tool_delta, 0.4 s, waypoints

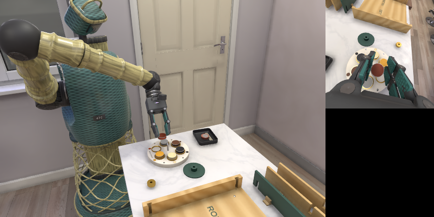R -29 461 752, 18 75 -63, -96 1 -26, 34. Camera 574, -2 43 90, 100 6 0

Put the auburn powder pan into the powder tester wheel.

R468528519493501506491
